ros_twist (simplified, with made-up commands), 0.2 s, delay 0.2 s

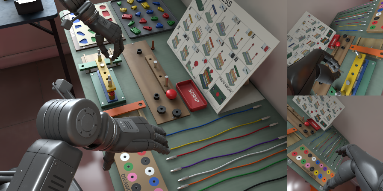R 438 -256 246, 0 0 -100, 97 25 0, 96, tips 15 -12 123, 21 106 124, 4 106 125, -13 107 122, -28 104 102. L 477 193 139, 1 0 -100, -87 50 -1, 5, tips 15 -35 124, 24 -55 125, 6 -54 126, -10 -42 56, -22 -41 51. Camera 377 -574 784, 18 64 -74, 96 -28 -1

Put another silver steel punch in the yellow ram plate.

right_twist: {linear: {x: 0.002, y: -0.001, z: -0.001}, angular: {x: 0.00, y: 0.00, z: 0.00}}
right_gripper: {position: 0.096}
right_thumb: {thumb_x: 0.000, thumb_y: 0.000, thumb_z: 0.000}
right_index: {index_x: 0.000, index_y: 0.000, index_z: 0.000}
right_middle: {middle_x: 0.000, middle_y: 0.000, middle_z: 0.000}
right_ring: {ring_x: 0.000, ring_y: 0.000, ring_z: 0.000}
right_little: {little_x: 0.000, little_y: 0.000, little_z: 0.000}
left_twist: {linear: {x: -0.026, y: -0.015, z: -0.017}, angular: {x: 0.00, y: 0.00, z: 0.00}}
left_gripper: {position: 0.000}
left_thumb: {thumb_x: -0.005, thumb_y: 0.016, thumb_z: 0.004}
left_index: {index_x: 0.000, index_y: 0.000, index_z: 0.000}
left_middle: {middle_x: 0.000, middle_y: 0.000, middle_z: 0.000}
left_ring: {ring_x: 0.001, ring_y: -0.005, ring_z: -0.001}
left_little: {little_x: 0.000, little_y: 0.000, little_z: 0.000}
